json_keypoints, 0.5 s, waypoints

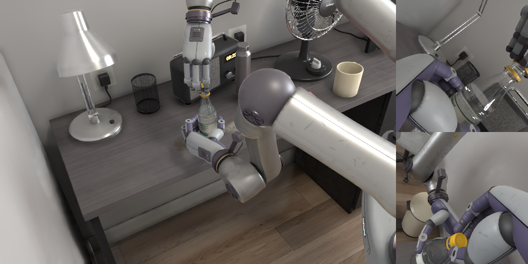R 560 -114 215, 0 -1 -100, -17 99 0, 20, tips 16 32 137, 24 68 137, 5 70 138, -13 64 134. L 562 -113 98, 18 -98 -6, -98 -18 0, 45, tips 17 -16 137, 25 -78 138, 6 -78 138, -14 -77 134. Camera 273 655 745, 29 -71 -64, -94 -33 -7
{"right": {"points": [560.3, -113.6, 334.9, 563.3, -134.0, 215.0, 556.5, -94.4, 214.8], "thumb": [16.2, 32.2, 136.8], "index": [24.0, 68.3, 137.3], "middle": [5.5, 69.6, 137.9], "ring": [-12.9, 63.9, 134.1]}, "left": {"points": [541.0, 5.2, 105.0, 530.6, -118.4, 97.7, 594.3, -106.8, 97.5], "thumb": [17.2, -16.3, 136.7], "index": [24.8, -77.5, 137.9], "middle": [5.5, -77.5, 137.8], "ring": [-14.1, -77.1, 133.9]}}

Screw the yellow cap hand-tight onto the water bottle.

{"right": {"points": [560.4, -113.6, 335.6, 561.9, -126.6, 215.6, 557.7, -102.1, 215.5], "thumb": [17.2, 48.2, 132.8], "index": [24.0, 61.9, 135.5], "middle": [5.5, 61.3, 134.7], "ring": [-13.3, 63.8, 134.1]}, "left": {"points": [541.2, 5.2, 105.3, 538.0, -117.1, 97.8, 587.1, -108.2, 97.6], "thumb": [17.2, -36.3, 133.7], "index": [23.8, -66.8, 135.5], "middle": [5.5, -71.7, 135.6], "ring": [-14.2, -73.8, 133.1]}}
